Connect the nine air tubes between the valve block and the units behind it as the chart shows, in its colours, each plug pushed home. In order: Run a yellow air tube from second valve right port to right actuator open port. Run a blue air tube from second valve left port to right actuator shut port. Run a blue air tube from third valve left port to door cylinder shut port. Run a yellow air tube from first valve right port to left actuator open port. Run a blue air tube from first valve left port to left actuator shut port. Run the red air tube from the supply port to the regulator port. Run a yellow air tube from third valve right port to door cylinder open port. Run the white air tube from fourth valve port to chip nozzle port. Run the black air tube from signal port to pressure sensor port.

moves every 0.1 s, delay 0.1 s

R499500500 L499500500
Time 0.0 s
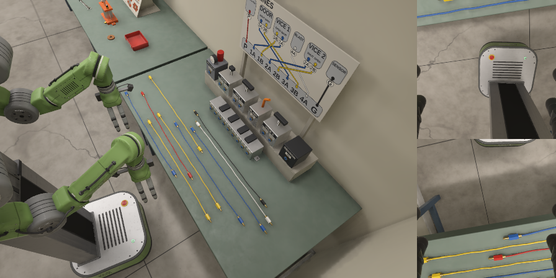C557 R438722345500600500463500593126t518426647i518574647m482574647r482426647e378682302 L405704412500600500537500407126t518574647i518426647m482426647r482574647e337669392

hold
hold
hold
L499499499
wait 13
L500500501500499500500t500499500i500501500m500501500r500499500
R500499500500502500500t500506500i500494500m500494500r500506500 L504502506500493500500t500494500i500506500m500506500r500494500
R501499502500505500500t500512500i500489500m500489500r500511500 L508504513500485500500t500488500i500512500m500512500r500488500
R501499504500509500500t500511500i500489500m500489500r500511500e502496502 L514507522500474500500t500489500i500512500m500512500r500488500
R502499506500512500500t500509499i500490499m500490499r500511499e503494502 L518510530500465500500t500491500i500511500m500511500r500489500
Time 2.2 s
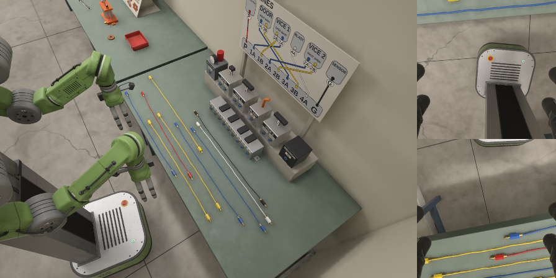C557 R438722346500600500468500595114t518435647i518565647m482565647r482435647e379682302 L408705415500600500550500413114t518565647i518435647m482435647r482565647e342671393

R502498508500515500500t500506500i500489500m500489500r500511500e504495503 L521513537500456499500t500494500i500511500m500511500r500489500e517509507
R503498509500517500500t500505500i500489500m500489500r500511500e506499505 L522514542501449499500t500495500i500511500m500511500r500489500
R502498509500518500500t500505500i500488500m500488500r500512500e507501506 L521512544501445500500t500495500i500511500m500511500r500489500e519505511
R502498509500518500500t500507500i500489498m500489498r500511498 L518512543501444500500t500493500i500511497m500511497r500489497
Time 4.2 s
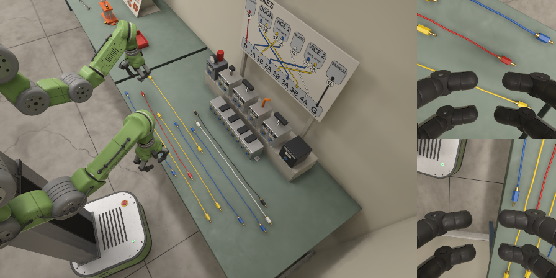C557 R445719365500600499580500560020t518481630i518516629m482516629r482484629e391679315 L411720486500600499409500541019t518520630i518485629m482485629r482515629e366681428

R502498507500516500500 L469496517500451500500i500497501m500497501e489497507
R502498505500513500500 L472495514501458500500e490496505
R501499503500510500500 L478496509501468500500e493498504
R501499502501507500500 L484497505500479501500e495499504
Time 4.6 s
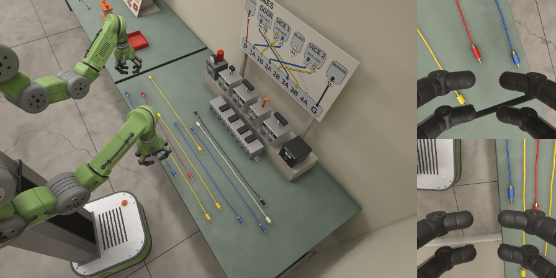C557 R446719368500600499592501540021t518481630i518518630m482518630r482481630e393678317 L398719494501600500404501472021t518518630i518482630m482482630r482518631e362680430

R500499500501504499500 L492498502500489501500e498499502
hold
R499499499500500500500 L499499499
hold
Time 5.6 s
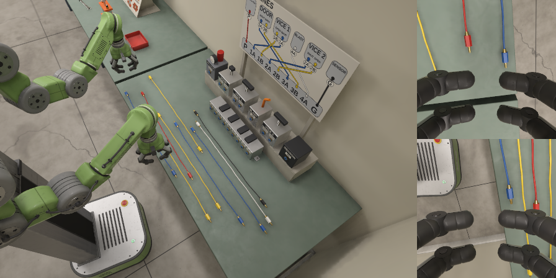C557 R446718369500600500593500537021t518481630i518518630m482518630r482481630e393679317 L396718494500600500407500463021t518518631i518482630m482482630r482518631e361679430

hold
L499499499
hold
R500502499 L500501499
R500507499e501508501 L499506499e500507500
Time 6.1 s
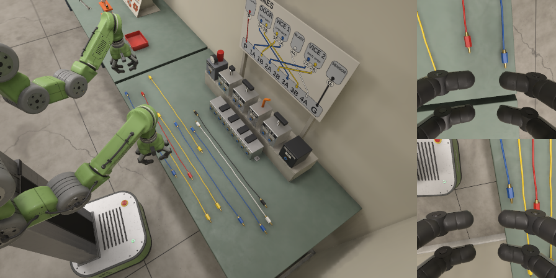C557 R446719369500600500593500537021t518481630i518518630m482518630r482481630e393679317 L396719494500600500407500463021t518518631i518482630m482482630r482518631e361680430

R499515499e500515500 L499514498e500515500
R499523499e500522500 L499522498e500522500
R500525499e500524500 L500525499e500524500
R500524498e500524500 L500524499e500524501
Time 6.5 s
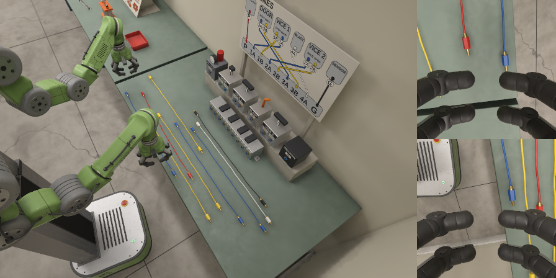C557 R446727369500600500593500537021t518481630i518518630m482518630r482481630e393687317 L396727494500600500407500463021t518518631i518482630m482482630r482518631e361687430

R500522498e500523500 L500522499e500523501
R499522499e500523500 L499521499e500523500
R499522499e501524501 L499522498e500523500
R499522499e501523501 L499521499e500523500
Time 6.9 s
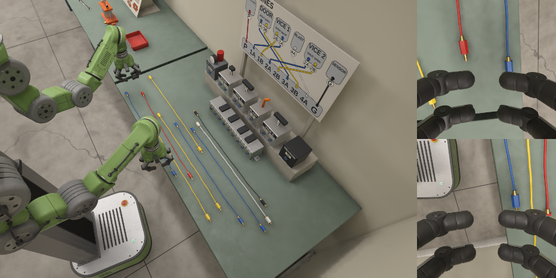C557 R446737369500600500593500537021t518481630i518518630m482518630r482481630e393696317 L396737494500600500407500463021t518518631i518482630m482482630r482518631e361697430

R500520499e501522501 L500520499e501522501
R500515499e501518501 L500515499e501518501
R500507499e501510501 Le501510501
hold
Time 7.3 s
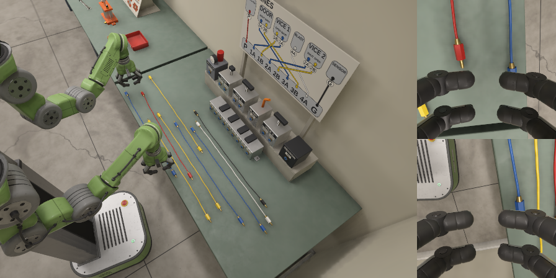C557 R446743369500600500593500537021t518481630i518518630m482518630r482481630e393703317 L396743494500600500407500463021t518518631i518482630m482482630r482518631e361704430

R499500498
hold
hold
hold
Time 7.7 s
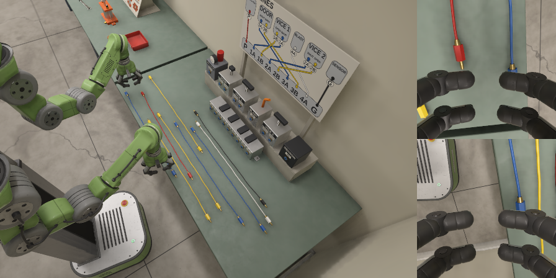C557 R446743368500600500593500537021t518481630i518518630m482518630r482481630e393703317 L396743494500600500407500463021t518518631i518482630m482482630r482518631e361704430

B505500502
B514500506
B525500511
B535500515
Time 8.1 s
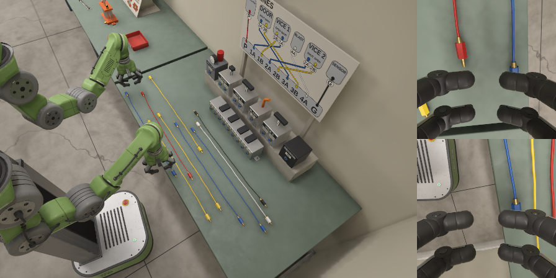C557 R451743373500600500592500539021t518481630i518518630m482518630r482481630e398703320 L398742497500600500408500461021t518518631i518482630m482482630r482518631e364704432

B544501519
B551501522
B555501524
B556501524
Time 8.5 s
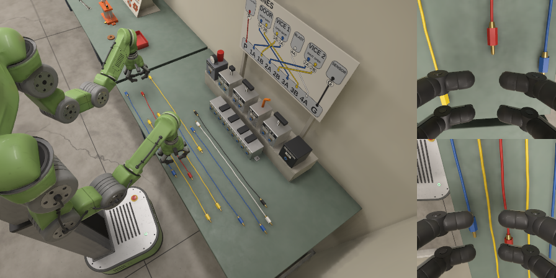C557 R466743386500600500590500543021t518481630i518518630m482518630r482481630e418703331 L407743508500600500410500456021t518518631i518482630m482482630r482518631e377704441

B554501524
B550501522
B545501519
B537501516
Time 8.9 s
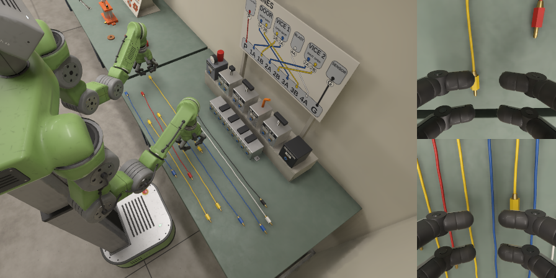C557 R484743404500600500587500550021t518481630i518518630m482518630r482481630e437703344 L417743521500600500413500450021t518518631i518482630m482482630r482518631e390704451

B527500512
B516500507
hold
hold
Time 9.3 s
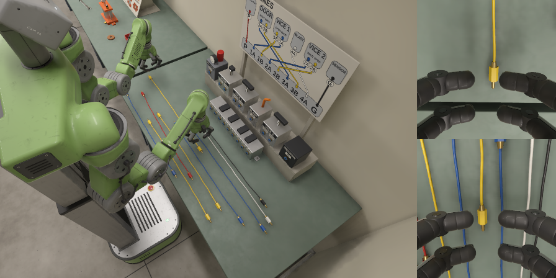C557 R488743409500600500586500551021t518481630i518518630m482518630r482481630e444703349 L419743525499600500414499448021t518518631i518482630m482482630r482518631e394704455

hold
hold
hold
L502501500500500500500
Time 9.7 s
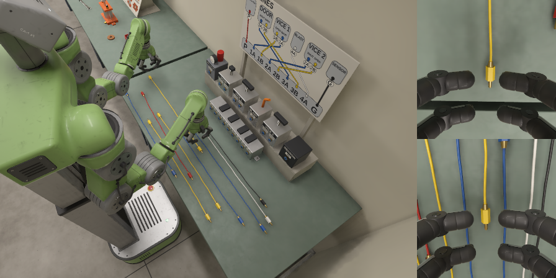C557 R487743408500600500586500551021t518481630i518518630m482518630r482481630e444703349 L418743524500600500414500448021t518518631i518482630m482482630r482518631e394704455

hold
hold
hold
R498512497 L497512496
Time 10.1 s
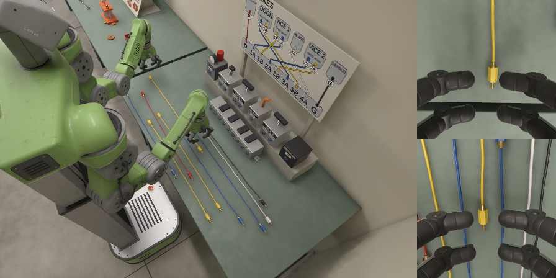C557 R488743408500600500586500551021t518481630i518518630m482518630r482481630e444703349 L418743524500600500414500448021t518518631i518482630m482482630r482518631e394704455

R498527496 L497526495500499500500
R498538496 L497538494
R499540496 L496539495501499500500
R499536497501499499500 L497536495
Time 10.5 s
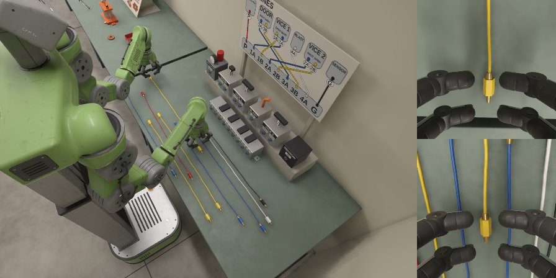C557 R487759407500600499586501551021t518482630i518518630m482518630r482481630e443711347 L417759523500600500415500447021t518518631i518482631m482482630r482519631e393711452

R499528497 L498528496
R499517498 L499517498
R499509498 L499508498
R499503499 L500502499
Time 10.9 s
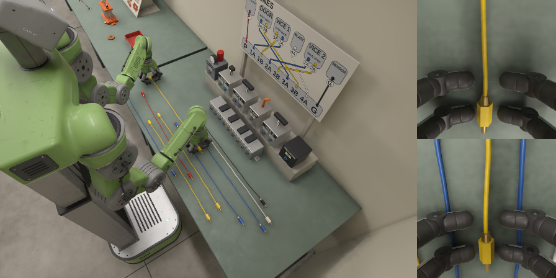C557 R487765407501600500586499552021t518482630i518519630m482518630r482482630e442714346 L416765522500600500415500447020t518518630i518482630m482482630r482518630e392714450

hold
Rr500500501
Ri500500501m500500501
Rt500502501i500498501m500498501r500502501 Lt500497500i500502500m500503500r500497500
Rt500504501i500495501m500496501r500504501 Lt500495500i500504500m500505500r500495500
Rt500504500i500495500m500495500r500505500
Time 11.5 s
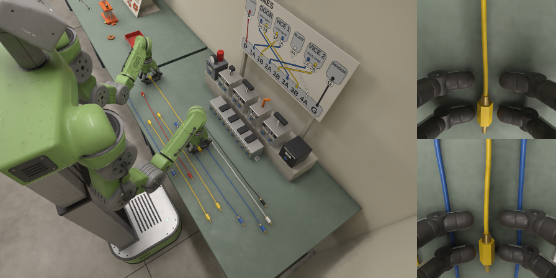C557 R487765407501600501586499552018t518484630i518517631m482517631r482483630e442714346 L417765522500600501415500447016t518515630i518483630m482484630r482516630e392714450

Rt500504500i500495500m500495500r500505500 Lt500497501i500504501m500505501r500496501
Rt500503500i500495500m500495500r500505500 Lt500498501i500504501m500502501r500500501
Rt500503500i500495500m500500501r500499500 L499502498t500498500i500504500m500499500
Rt500503500i500495500m500501500r500499500 Lt500497500i500505500r500501500
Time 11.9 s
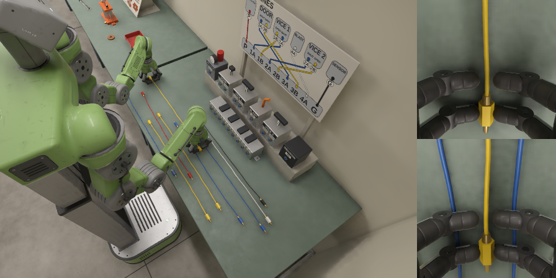C557 R487765407501600501586499552009t518487630i518512631m482514631r482486631e442714346 L417765523500600501415500447009t518512630i518487631m482486631r482514631e392714450

Rt500504500i500495500 Lt500497500i500505500
Ri500495500 Lt500497500
Rt500504500i500495500 Lt500497501i500504501
Rt500504500i500495500 Li500505500
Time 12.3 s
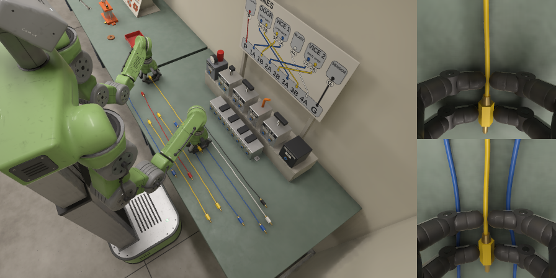C557 R487765407501600501586499552002t518491631i518508631m482515631r482485630e442714346 L417765523500600501415500447002t518509630i518492630m482485630r482515630e392714450

R499503498i500499500 Lt500497500
R499503498499500501500t500499500i500498499m500499500 Lt500496500i500505500
Rt500506495i500487492m500488494r500512494 Lt500497498i500506497m500505498r500494498
Rt500513489i500477483m500477485r500522485 Lt500490492i500517488m500517490r500483490
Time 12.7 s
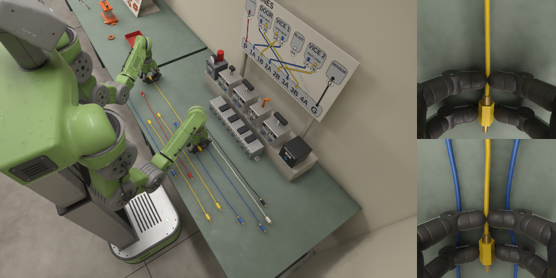C557 R487765407500600501586500552000t518492630i518507630m482514630r482486630e442714346 L417765523500600501415501447000t518508631i518493631m482485630r482515630e392714450

Rt500519485i500472476m500472478r500528479 Lt500483486i500526478m500526481r500474481
R499501498i500473477m500474480 L499501498t500482485i500528476m500527480r500473479
R498495499t500515489i500476482m500476484r500524484 L500492497t500485489i500523482m500524485r500476484
R498487500 L501482495t500488492i500520486m500521488r500479488
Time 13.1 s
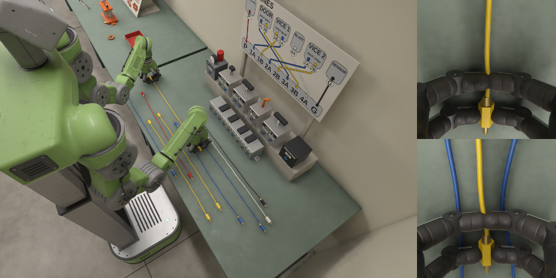C557 R487764407500600500586500552000t518495628i518504628m482511628r482488628e442714346 L417765522500600500415500447000t518505628i518496628m482488628r482512628e392714450

R498475501t500515489i500477481m500475483r500525483 L504467493t500487491i500521484m500522486r500478486
R498467501500499500500t500516488i500476480m500474482r500526482 L507458487500502500500t500486490i500522483m500523485r500477485
R502460497500495500500i500475479m500474481r500526481 L514459476500506500500t500485489i500523482m500523484r500476484
R507457491500490500500t500517487 L522465466499511500500i500524481m500524483r500475483
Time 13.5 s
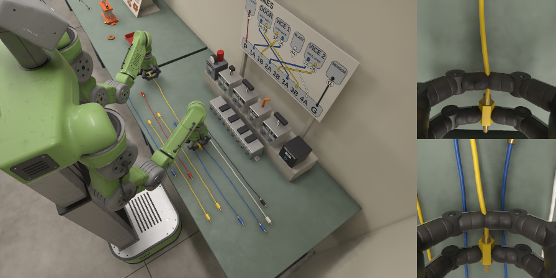C557 R487752408500600500584499554000t519495629i518504629m482511629r482488629e443710347 L420750517500600501413501450000t519505629i518496629m482489629r482512629e393711448

R512463485500486500500i500474479r500527481 L529476458499514500500t500484488i500525480m500525482r500475482
R515471481499484500500 L533484454499516500500r500474482
R516477479499483500500 L533489452499517500500t500483487i500526479m500526481r500473481
R517480479499483500500m500473480 L533489453499517500500i500526478r500473480
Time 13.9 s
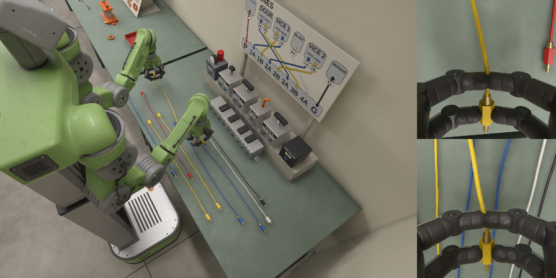C557 R492739401500600500571499571000t519494629i518504629m482512629r482489629e444701346 L432742500500600501405501470000t519505629i518496629m482488629r482512629e394708438

R517481478500483500500r500527480 L533489453499517500500
R517482478500483500500 L533490452499517500500m500527480
R518484480500483500500 L533490452499517500500
R519486481499483500500 L533490452499517500500
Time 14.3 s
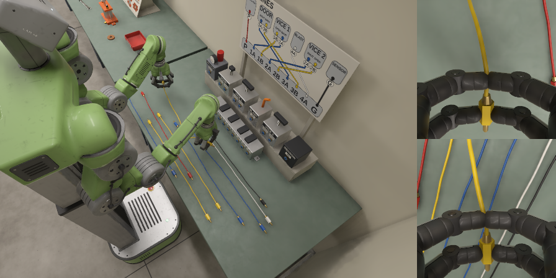C557 R499733394500600501554499584000t519494629i518504629m482512629r482489629e445694344 L444738483500600501401500490000t519505629i518496629m482488629r482512629e394704430

R521489483499483500500 L533490453499517500500
R523491485499483499500 L533491452499517500500
R525494488500483499500e515497504 L533493453499517500500
R527497490500483500500 L533497453499517500500
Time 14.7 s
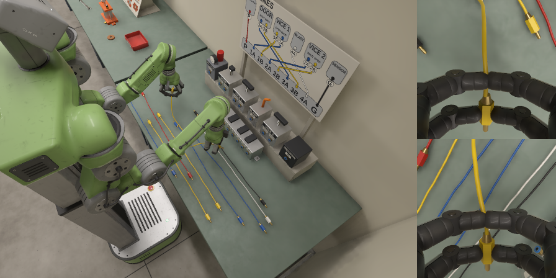C557 R509728386500600500529500596000t519494629i518504629m482512629r482489629e449690344 L459734462499600501401499517000t519505629i518496629m482488629r482512629e397700425

R528501492500483500500 L534500453499517499500
R530502493500483499500 L535503453499517499500
R530504494500483499500 L535505454499517499500
R530504494500483499500 L534506454499517500500
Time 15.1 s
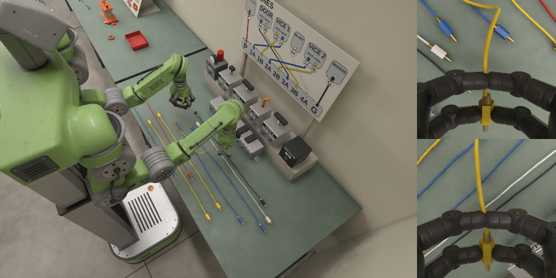C557 R520729384500600500508500600000t519494629i518504629m482512629r482489629e457689347 L471735445500600501407499537000t519505629i518496629m482488629r482512629e404701423

R530504495500483499500e522493505 L534507454499517500500
R530504496500483499500 L534507454499517499500
R530504498501483499500 L535507455499517499500
R529504500501483499500 L535508457499517499500
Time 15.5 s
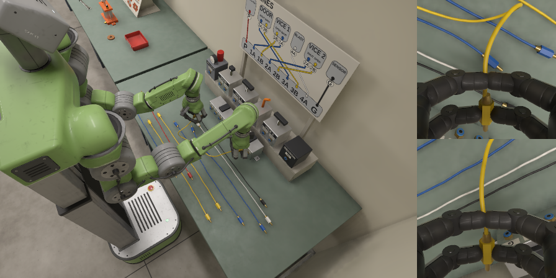C557 R533731382499600500484500599000t519494629i518504629m482512629r482489629e467686349 L485738426499600501419499558000t519505629i518496629m482488629r482512629e415702418

R529503503500483499500 L537515464500518499500
R528503506500483499500 L538522475500519499500
R527502511500484499500 L536530493499518499500
R525502515501486499500 L533533509499516498500
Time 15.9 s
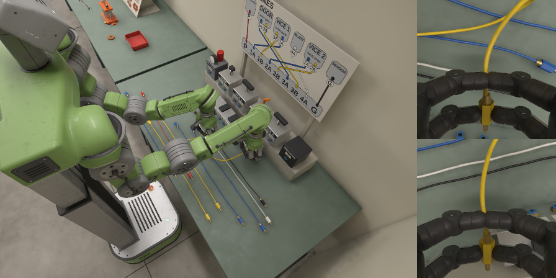C557 R547733383499600500458500591000t519494629i518504629m482512629r482489629e477683352 L502747413498600501438498579000t519505629i518496629m482488629r482512629e428703415

R521500516501490499500 L526528516499511498500
R516500513500493499500 L520519514499507498500
R508499508i500474478 L510509509
L502503504500501498500
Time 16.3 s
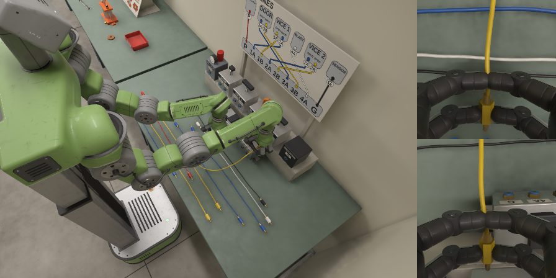C557 R554734388499600500448500586000t519494629i518504629m482512629r482489629e485679356 L511756418499600500448499585000t519505629i518496629m482488629r482512629e435702417

hold
L498499500
hold
hold
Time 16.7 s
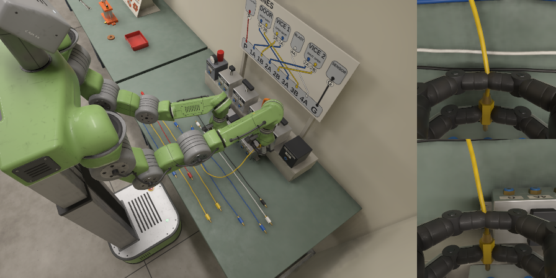C557 R554734388500600500448500586000t519494629i518504629m482512630r482489629e484680356 L511757418500600500448500585000t519505629i518496629m482488629r482512629e434703417

L500500502
R499500502 L499500503
R498499502
hold
